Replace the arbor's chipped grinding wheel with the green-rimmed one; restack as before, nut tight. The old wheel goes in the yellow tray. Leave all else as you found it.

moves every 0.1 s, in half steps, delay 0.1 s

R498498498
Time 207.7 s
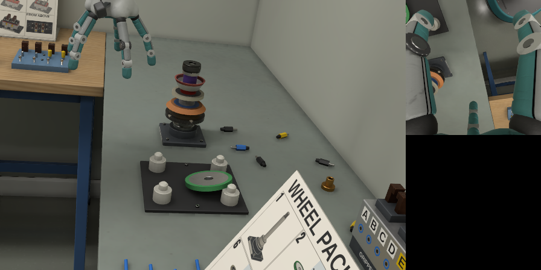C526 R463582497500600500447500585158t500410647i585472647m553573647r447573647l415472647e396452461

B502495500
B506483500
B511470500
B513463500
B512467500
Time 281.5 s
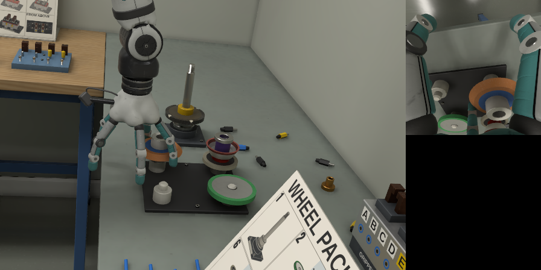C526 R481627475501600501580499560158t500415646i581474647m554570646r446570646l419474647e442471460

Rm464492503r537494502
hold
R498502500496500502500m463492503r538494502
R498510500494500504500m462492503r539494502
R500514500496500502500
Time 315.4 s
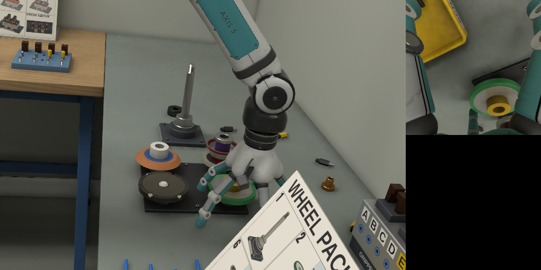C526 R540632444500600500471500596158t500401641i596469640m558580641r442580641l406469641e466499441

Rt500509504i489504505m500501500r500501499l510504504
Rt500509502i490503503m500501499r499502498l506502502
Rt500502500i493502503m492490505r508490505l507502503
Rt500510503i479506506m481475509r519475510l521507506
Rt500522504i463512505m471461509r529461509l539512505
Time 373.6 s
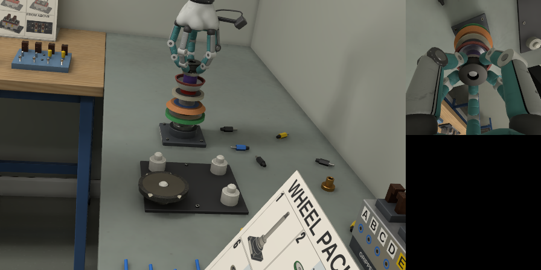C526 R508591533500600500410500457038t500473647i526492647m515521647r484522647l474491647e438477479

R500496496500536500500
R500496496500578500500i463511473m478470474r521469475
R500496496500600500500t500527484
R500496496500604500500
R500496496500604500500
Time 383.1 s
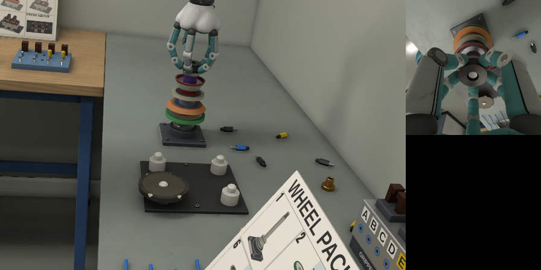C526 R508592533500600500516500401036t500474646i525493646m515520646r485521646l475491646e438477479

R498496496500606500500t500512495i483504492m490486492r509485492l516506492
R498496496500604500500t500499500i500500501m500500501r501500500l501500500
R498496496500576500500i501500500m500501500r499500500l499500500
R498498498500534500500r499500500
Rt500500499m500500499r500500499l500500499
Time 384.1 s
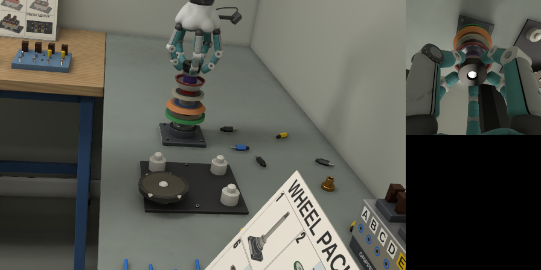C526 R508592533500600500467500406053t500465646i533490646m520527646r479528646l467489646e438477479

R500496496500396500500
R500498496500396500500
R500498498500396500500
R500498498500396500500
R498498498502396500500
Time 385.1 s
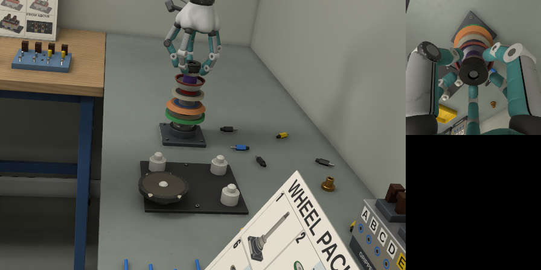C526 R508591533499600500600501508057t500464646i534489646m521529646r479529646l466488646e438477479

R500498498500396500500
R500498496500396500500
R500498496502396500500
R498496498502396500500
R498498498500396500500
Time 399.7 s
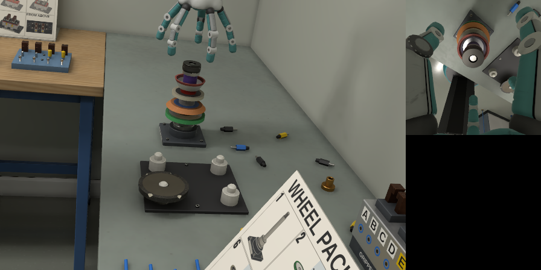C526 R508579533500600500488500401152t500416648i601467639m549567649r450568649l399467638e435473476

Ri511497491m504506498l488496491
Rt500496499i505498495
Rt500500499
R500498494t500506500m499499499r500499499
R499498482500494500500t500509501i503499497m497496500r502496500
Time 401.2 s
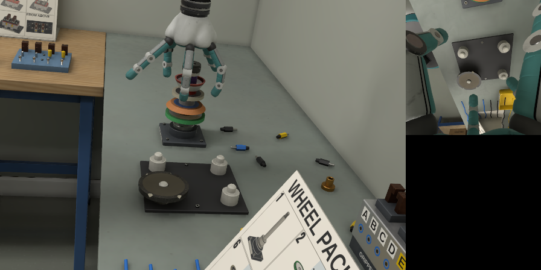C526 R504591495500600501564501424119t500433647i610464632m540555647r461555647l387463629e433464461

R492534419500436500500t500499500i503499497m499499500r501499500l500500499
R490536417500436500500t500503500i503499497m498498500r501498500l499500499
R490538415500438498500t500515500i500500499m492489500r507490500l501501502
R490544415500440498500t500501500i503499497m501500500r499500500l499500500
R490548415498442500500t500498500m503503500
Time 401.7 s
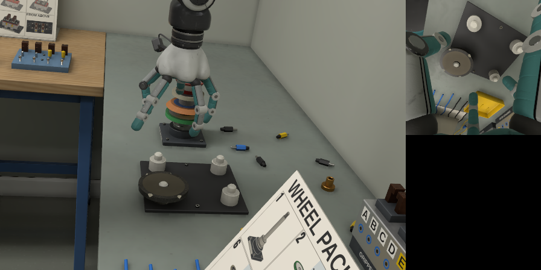C526 R502603470500600501598500479101t500440647i608465633m534547647r465547647l388464630e436464452

R490550423498450500500i504499496
R493548438500460500500i504499496
R494540460498474500500
R497530480498486498500m500501500
R496516492
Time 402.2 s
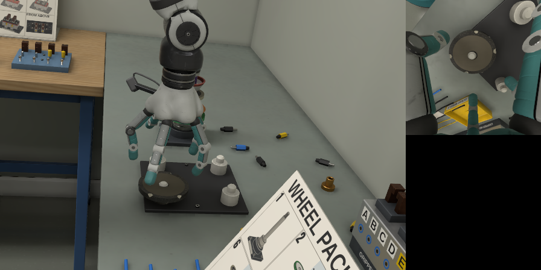C526 R500615457500600500599500511113t500435647i610465632m538552647r462552647l387464629e442468447

R498502496500498500500
hold
hold
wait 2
R498500502
hold
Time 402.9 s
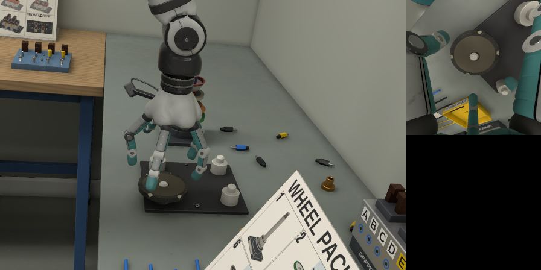C526 R500616456500600500599500513113t500436647i610464632m538552647r462552647l387464629e443469447

hold
hold
R500514500
R500532500
R500542500
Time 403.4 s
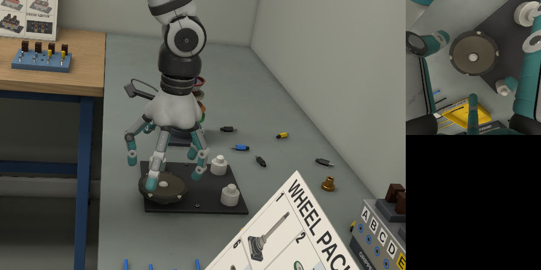C526 R500618456500600500599500513113t500436647i610464632m538552647r462552647l387464629e446471447

R500544500
R498536498
R498526498
R498512498
hold
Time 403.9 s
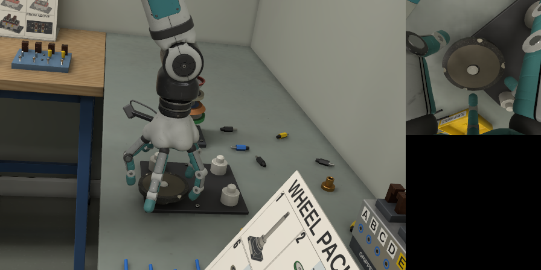C526 R500628456499600500599501513113t500436647i610464632m538552647r462552647l387464629e451477448

hold
Rt500503500i503499497m498497500r502498500
Rt500507500m496494500r504495500
Rt500510500m494492500r506493500
Rt500509500m494491500r507491500
Rt500499500m494491500r507491500
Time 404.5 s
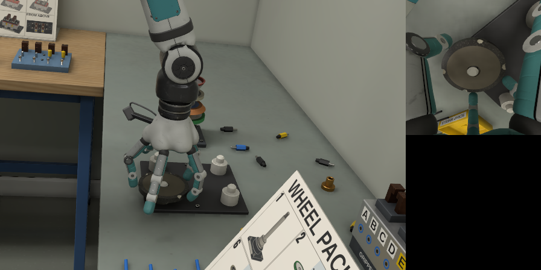C526 R500628456500600500599500513099t500443647i610464632m533546647r466547647l387464629e451477448

Rt500507498i502499498m497495499r503496499l501500501
Rt500520496i499500501m491488498r508490498l504501503
Rt500533491i496501503m485481494r513483494l507502506
Ri494502505m484479494r514480494
Rt500533490i494502505m483475492r516476492l506502505
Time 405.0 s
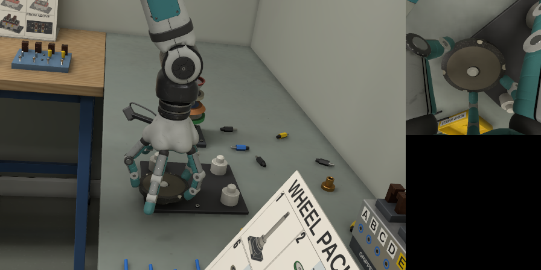C526 R500629456500600500599500513093t500446646i607465634m532544647r469544647l392465633e451477448

Rt500532491i494502505r516476493l506502505
Rl506502505
Rl506502504
R500488500
R500472500
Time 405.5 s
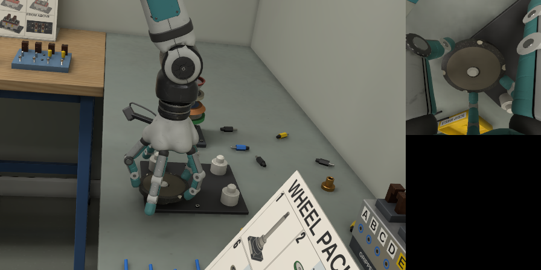C526 R500628456500600500599500513092t500446646i600467640m532544647r468544646l401468640e451477448

R504462496l504501502
R513460491
R529466478i499500500l505501503
R552470463
R569478452
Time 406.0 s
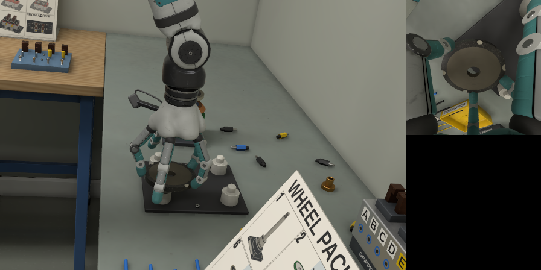C526 R506620453500600500599500513092t500446646i599468640m532544646r468544646l406469643e448474445

R579484446i496501502
R585488442i494502503
R585490442
R583494442i495502503
R583496442i495502502
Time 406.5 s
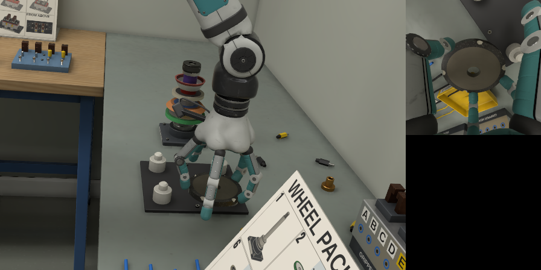C526 R526617440499600500599501513092t500446646i594469643m532544646r468544646l408470644e455481438

R585496442
R585498442500502498500
R579498446
R571498452
R556498461
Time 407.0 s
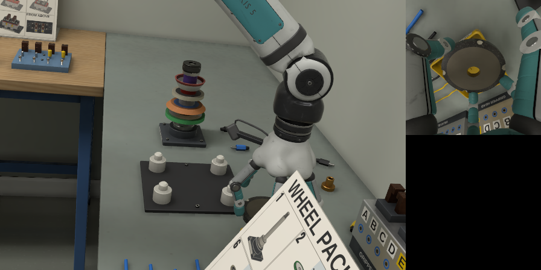C526 R552617423499600501599501512092t500446646i589471645m532544646r468544646l408470644e467501430

R537498474
R521498485
hold
hold
hold
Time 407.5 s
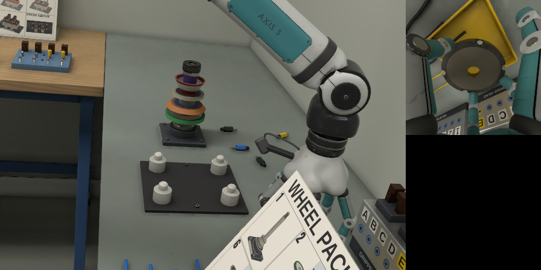C526 R559617417499600501599500512092t500446646i589471645m532544646r468544646l408470644e469508428

hold
hold
R498494502
hold
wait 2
R496510502
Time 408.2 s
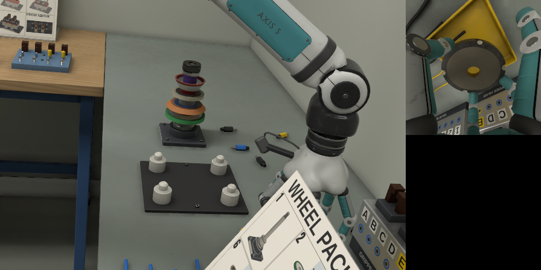C526 R560617417500600500599500512092t500446646i589471645m532544646r468544646l408470644e469508428

R496526504
R496538504500502500500
R496540504
R496540502
R496536502
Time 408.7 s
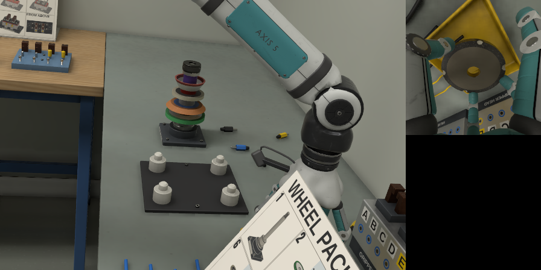C526 R559626418500600500599500511092t500446646i589471645m532544646r468544646l408470644e471514428

R496532502m484474492
R498528502
R498522500
R496514500
R496506500
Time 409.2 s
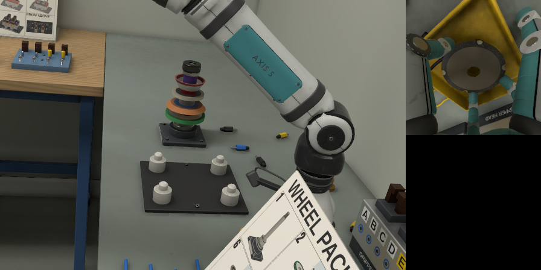C526 R559635418500600500599500511092t500446646i589471645m532544646r469544646l408470644e472520428

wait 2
Rt500525494m488481495r512481495
Rt500509499m496493499r504494499
Rt500499500m500500501r500501500
Rm500501500
Rr499500500
Rt500500499m500500499r499500500
Rt500498500i503499499m502502500r498502500l497499499
Rt500494500i510497495m504505500r496505500l492497495
Ri513496493m503504500l491497494
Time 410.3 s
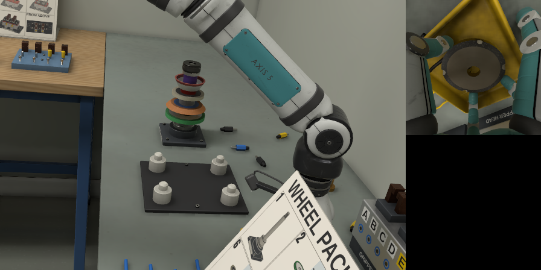C526 R559636418500600500599500511100t500442646i591471644m534547647r466546647l405469643e472520428

Rt500498500i513496492r498503500l487496490
Ri512496491l486496489
Ri510497492l489497491
Ri508497494l494498494
Rl496499497
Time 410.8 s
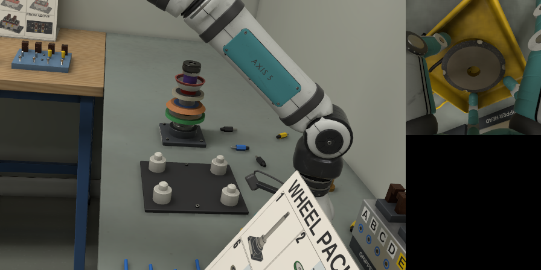C526 R559636418500600500599500511107t500438646i608465633m536550646r464550647l391464633e472520428

Rl496499496
R498494500i501500499l497499497
R498482500
R498470502
R496462502
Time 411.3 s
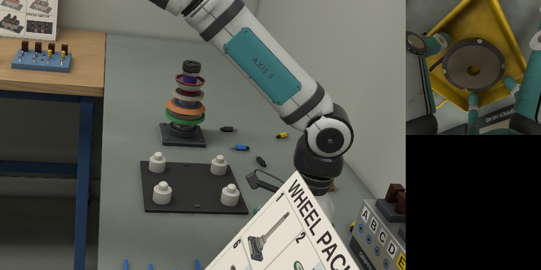C526 R559634418500600500599500511107t500438646i613463629m536550646r464550647l387463629e472517428

R496458500
R498454500
R498450500
R498438502
R498426500
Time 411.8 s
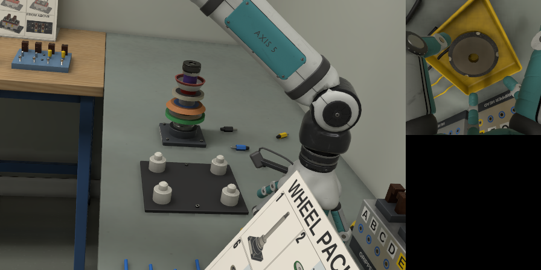C526 R559622418500600500599500511107t500438646i613463629m536550646r464550647l387463629e469508428

R498424500
R496430500
R498446502
R498464502
R498482500
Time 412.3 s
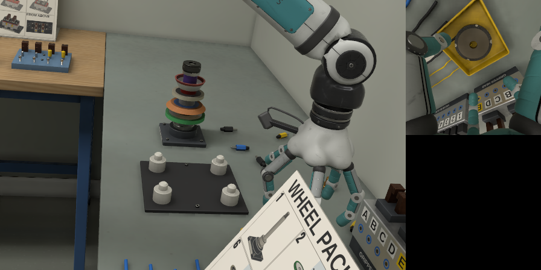C526 R559604418500600500599500511107t500438646i613463629m536550646r464550647l387463629e466500429

hold
hold
hold
hold
hold
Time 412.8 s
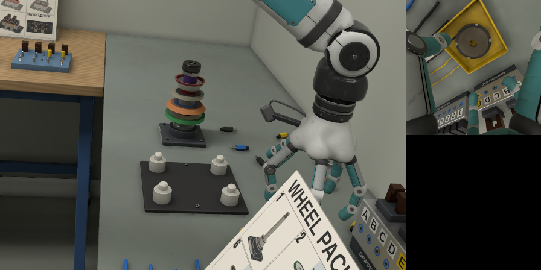C526 R559603418500600500599500511107t500438646i613463629m536550646r464550647l387463629e466500429

hold
hold
hold
hold
hold
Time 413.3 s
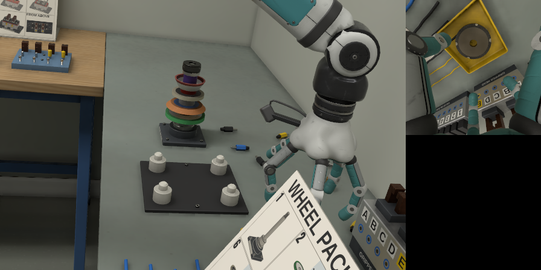C526 R559603418500600500599500511107t500438646i613463629m536550646r464550647l387463629e466500429

done
